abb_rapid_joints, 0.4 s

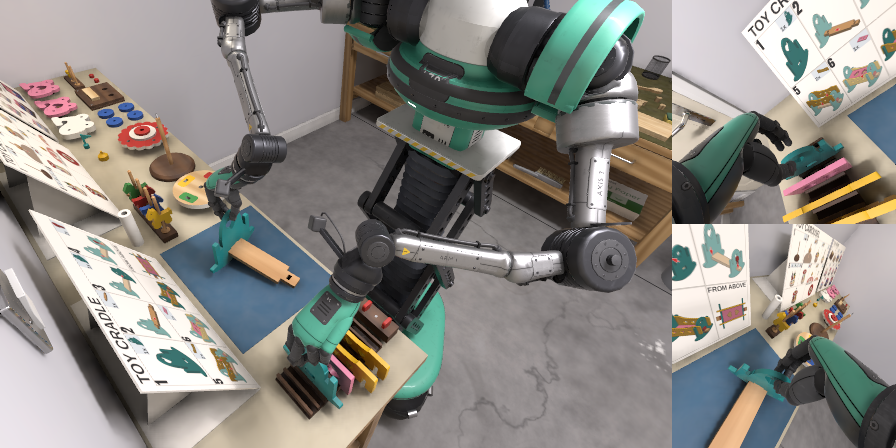R joints 91 40 -117 105 59 -92 143, 444 -220 153, 0 2 -100, 32 -95 -2, 5, tips 15 36 124, 24 56 126, 6 56 125, -10 43 56, -22 42 51. L joints 36 35 -50 101 22 -74 49, 514 131 149, -2 1 -100, -100 1 2, 22, tips 15 -28 125, 24 -66 126, 6 -66 125, -10 -40 67, -21 -39 60. Torso joints 389. Base. Camera 721 341 747, -52 -46 -72, -71 71 6
T_ROB_R: MoveAbsJ [90.5,39.9,-117.1,105.1,59.0,-91.7,143.4], vmax, fine, tool0;
T_ROB_R: g_MoveTo 4.7;
T_ROB_R: Set_thumb [15.1,36.3,124.1];
T_ROB_R: Set_index [23.6,56.3,125.6];
T_ROB_R: Set_middle [5.8,55.9,125.1];
T_ROB_R: Set_ring [-10.1,43.0,55.9];
T_ROB_R: Set_little [-22.3,42.1,51.0];
T_ROB_L: MoveAbsJ [36.4,35.4,-50.5,101.4,22.3,-73.6,48.8], vmax, fine, tool0;
T_ROB_L: g_MoveTo 22.5;
T_ROB_L: Set_thumb [14.8,-28.2,124.5];
T_ROB_L: Set_index [23.7,-65.5,125.5];
T_ROB_L: Set_middle [6.5,-65.9,125.1];
T_ROB_L: Set_ring [-9.8,-40.1,66.5];
T_ROB_L: Set_little [-21.0,-38.7,59.7];
Set_torso [389.2];
Set_base [0.0,0.0,0.0];

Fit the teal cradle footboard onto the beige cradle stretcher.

T_ROB_R: MoveAbsJ [90.4,39.8,-117.1,104.9,59.0,-91.5,143.4], vmax, fine, tool0;
T_ROB_R: g_MoveTo 0.0;
T_ROB_R: Set_thumb [16.4,48.4,120.0];
T_ROB_R: Set_index [22.6,51.4,124.1];
T_ROB_R: Set_middle [6.0,51.1,123.1];
T_ROB_R: Set_ring [-10.2,43.2,55.8];
T_ROB_R: Set_little [-21.7,41.7,51.0];
T_ROB_L: MoveAbsJ [34.8,35.4,-50.8,100.3,20.8,-70.7,49.4], vmax, fine, tool0;
T_ROB_L: Set_thumb [14.9,-27.9,124.5];
T_ROB_L: Set_middle [6.5,-66.1,125.1];
T_ROB_L: Set_ring [-9.9,-40.4,66.9];
T_ROB_L: Set_little [-21.5,-39.2,59.5];
Set_base [0.1,-0.2,0.0];
